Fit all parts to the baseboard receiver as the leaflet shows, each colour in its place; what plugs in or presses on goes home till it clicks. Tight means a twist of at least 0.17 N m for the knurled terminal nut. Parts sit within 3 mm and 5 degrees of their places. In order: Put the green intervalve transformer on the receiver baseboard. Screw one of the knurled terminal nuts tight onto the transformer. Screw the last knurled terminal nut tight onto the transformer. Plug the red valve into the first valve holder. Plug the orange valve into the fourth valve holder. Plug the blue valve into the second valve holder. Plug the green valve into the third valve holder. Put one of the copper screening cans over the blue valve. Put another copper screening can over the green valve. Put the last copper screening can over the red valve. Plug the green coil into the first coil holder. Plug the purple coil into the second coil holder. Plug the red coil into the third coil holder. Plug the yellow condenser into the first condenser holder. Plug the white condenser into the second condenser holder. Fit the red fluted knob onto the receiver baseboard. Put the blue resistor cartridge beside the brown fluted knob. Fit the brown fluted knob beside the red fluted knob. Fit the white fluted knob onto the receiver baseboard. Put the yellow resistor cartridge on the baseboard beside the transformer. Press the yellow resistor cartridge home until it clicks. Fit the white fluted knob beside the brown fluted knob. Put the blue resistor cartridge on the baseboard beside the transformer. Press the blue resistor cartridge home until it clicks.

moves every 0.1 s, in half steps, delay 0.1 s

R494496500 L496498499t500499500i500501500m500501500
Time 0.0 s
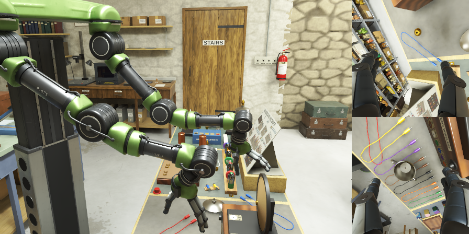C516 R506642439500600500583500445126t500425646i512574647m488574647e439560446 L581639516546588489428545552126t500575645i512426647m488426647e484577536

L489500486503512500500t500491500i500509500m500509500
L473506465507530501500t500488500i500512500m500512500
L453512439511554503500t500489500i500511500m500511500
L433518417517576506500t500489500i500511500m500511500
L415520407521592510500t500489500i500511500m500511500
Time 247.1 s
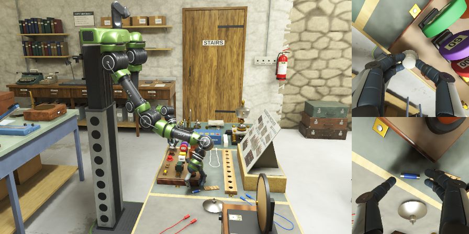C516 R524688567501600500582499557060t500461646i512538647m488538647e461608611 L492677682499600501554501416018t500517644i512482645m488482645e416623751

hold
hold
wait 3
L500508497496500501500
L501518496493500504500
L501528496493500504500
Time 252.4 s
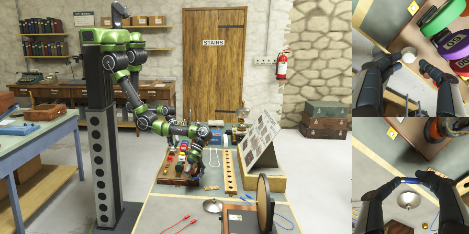C516 R523675569501600500577500564035t500473645i512518644m488532647e456612614 L492676681497600498554500416034t500526645i512475647m488475647e416624750

R442356572489440489500
R427374591487438490500
R414394609487438493500
R403426624490440499500
R397460632494444503500
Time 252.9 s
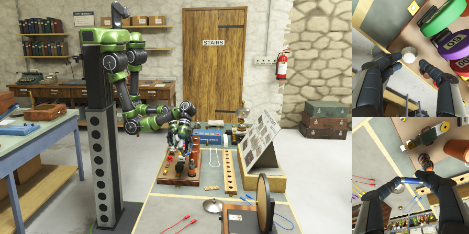C516 R510646586509599493542502591035t500473645i512518644m488532647e437621625 L492676681497600498554500416034t500526645i512475647m488475647e416624750

R396502633501450507500
R400540629507458513500
R411580615510464516500
R424612599511468517500
R441638577507468513500
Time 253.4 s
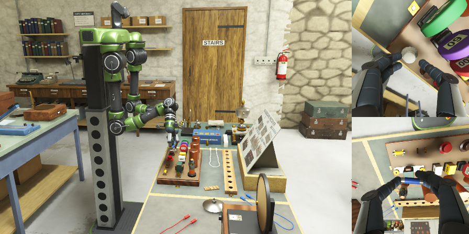C516 R490650612505600497511502599035t500473645i512518644m488532647e411625632 L492676681497600498554500416034t500526645i512475647m488475647e416624750

R456646555504470507500
R472632534503476503500
R483606517
R492566509501492499500
hold
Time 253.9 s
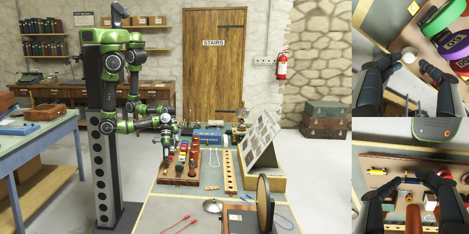C516 R483677622500600500494500600035t500473645i512518644m488532647e397623630 L492676681497600498554500416034t500526645i512475647m488475647e416624750

hold
R497500500500500500500t500510498m500483496
hold
hold
hold
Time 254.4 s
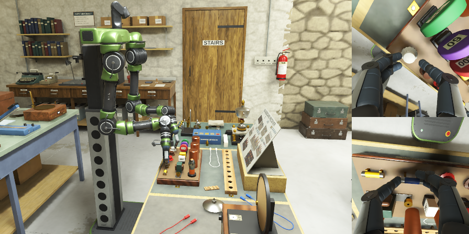C516 R483679622500600500493500600035t500473645i512518644m488532647e396623630 L492676681497600498554500416034t500526645i512475647m488475647e416624750

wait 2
R500514500503500500500
R499528499506500500500
R499526499
Rt500507498m500487497
Rt500502499m500496499
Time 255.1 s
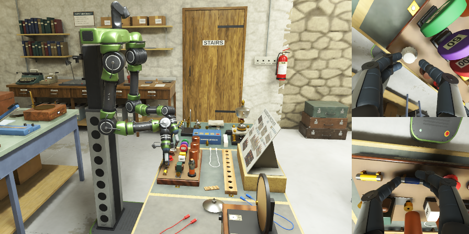C516 R483683622500600502493498600035t500473645i512518644m488532647e396623630 L492676681497600498554500416034t500526645i512475647m488475647e416624750

Rt500499500i500501500m500501500
Rt500498500i500502500m500502500
R499500501t500497500i500504500m500503500
Rt500496500i500505500m500504500
R499496501t500495500i500512501m500505500
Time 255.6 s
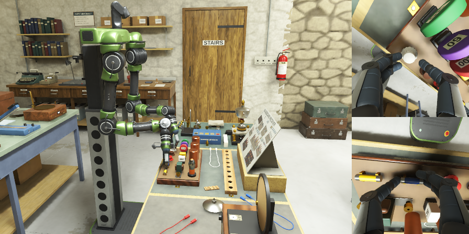C516 R483683622500600503493497600039t500471645i512520644m488534647e396623630 L492676681497600498554500416034t500526645i512475647m488475647e416624750

R499486499506500500500i500511502m500501500
R499474499508500500500i500510502m500498500
R500470503508500500500t500498500
R500472511t500504501i500497501m500496500
R502480527i500495500m500495499
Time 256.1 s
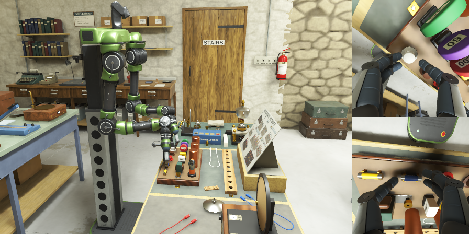C516 R483679622500600506493494600051t500466645i512533647m488535647e396623631 L492676681497600498554500416034t500526645i512475647m488475647e416624750

R503490542m500495499
R503500542t500503500m500495500
R502508533m500499500
R502508518t500506498i500495499m500497499
Rt500501500i500499500m500498500
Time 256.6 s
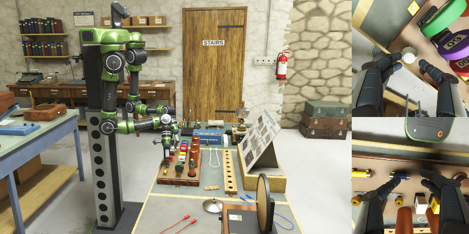C516 R484678629500600507493493600041t500471646i512528647m488530647e397623630 L492676681497600498554500416034t500526645i512475647m488475647e416624750

Rm500498500
hold
hold
R497510500i500501500
R497520500
R497528500
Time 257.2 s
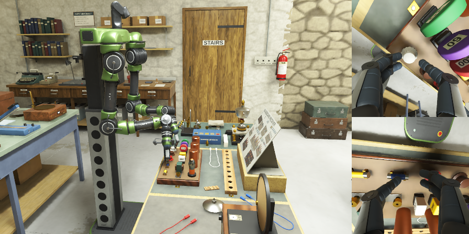C516 R484679629500600507493493600038t500472645i512527646m488528646e398623629 L492676681497600498554500416034t500526645i512475647m488475647e416624750

R496536501501500501500
R497536503t500498501
R497536503t500497502
Rt500496503
hold
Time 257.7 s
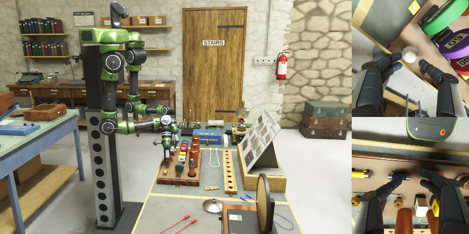C516 R484680629501600504493496600036t500474643i512527646m488528646e398623629 L492676681497600498554499416034t500526645i512475647m488475647e416623750

Rt500495504
Rt500494504
R497516503t500494505
R497490503t500493505
R497476503t500493505
R497478500
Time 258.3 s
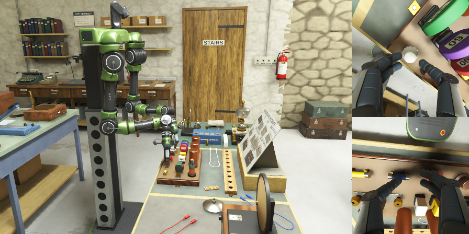C516 R484680629501600503493497600037t500473644i512527646m488528646e398624629 L492676681497600498554500416034t500526645i512475647m488475647e416624750

Rt500497501
Rt500503498
Rt500504497
hold
R501496501t500498498i500504500m500503500 L499494501t500504500i500496500m500495500
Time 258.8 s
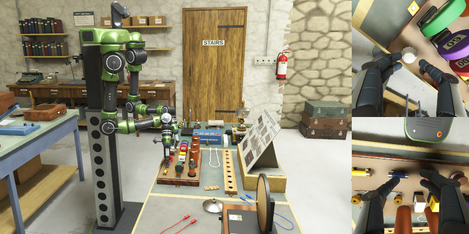C516 R484677629500600507493493600042t500469647i512527646m488528646e398623630 L492676681497600498554500416034t500526645i512475647m488475647e416624750

R507474501500498497500t500489499i500512500m500511500 L500464500500504500500t500512500i500488500m500487500
R517444500499496496500t500485500i500515500m500515500 L500424500500506500500t500517500i500483500m500482500
R528408500494494492500 L500380497500512500500m500486500
R538380498493490487500 L499352499500516500500
R545362500491488483500t500498500 L500354500500514500500
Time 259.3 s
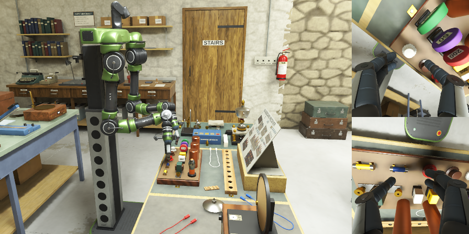C516 R486672629501600507492493599061t500460645i512538647m488538646e400624630 L493669681497600498553500415059t500539646i512463647m488462647e417624749

R549356498490486482500 L500378500501510501500
R551356500490488482500 L500422500501506501500
R549364498491488483500
R545384500494492489500 L499486501
R538412498497496492500
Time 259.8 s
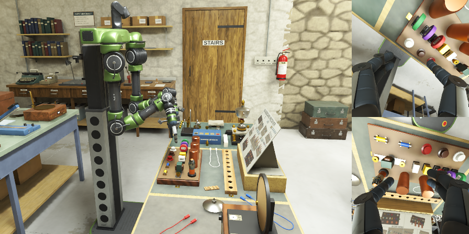C516 R497641628514599500482502598070t500456645i512542646m488543646e411625632 L493644681497600498545500411069t500544645i512458647m488458647e423625744

R525446500499498496500
hold
hold
hold
hold
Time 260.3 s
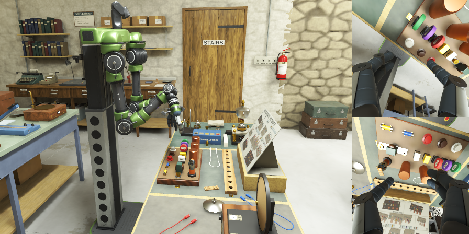C516 R503629628517599499480504598070t500456645i512542646m488543646e420624633 L493644681497600498545500411069t500544645i512458647m488458647e424625744

L497500500
hold
hold
hold
hold
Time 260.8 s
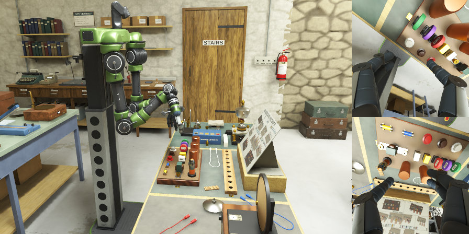C516 R503629628517599499480504598070t500456645i512542646m488543646e420624633 L493644681497600498545500411069t500544645i512458647m488458647e424625744

hold
hold
hold
hold
hold
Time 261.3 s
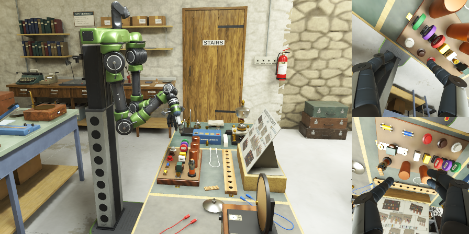C516 R503629628517599499480504598070t500456645i512542646m488543646e420624633 L493644681497600498545500411069t500544645i512458647m488458647e424625744

done
